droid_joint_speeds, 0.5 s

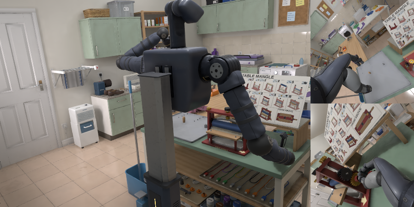R joints -1 28 -14 65 137 -56 -30, 454 -189 87, 0 100 -2, 100 0 -9, 0, tips 16 44 122, 23 53 124, 6 52 124, -10 40 63, -21 39 57. L joints 77 84 -40 128 86 -93 42, 411 344 513, 0 1 -100, -100 0 0, 75, tips 15 -2 125, 24 -92 125, 6 -92 126, -10 -40 66, -21 -40 59. Torso joints 906. Base. Camera -815 -800 701, 63 73 -26, 74 -67 -8

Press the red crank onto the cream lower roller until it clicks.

[-0.01, -0.02, -0.01, 0.02, -0.01, 0.03, 0.00, 0.97, -0.004, -0.024, 0.009, 0.003, 0.013, 0.004, 0.000, 0.012, 0.004, 0.000, 0.000, 0.005, -0.001, 0.000, 0.005, 0.00, 0.00, 0.00, 0.00, 0.00, 0.00, 0.00, 0.22, 0.000, 0.000, 0.000, 0.000, 0.000, 0.000, 0.000, 0.000, 0.000, 0.000, 0.000, 0.000, 0.000, 0.000, 0.000, 0.000, 0.000, 0.000, 0.000]
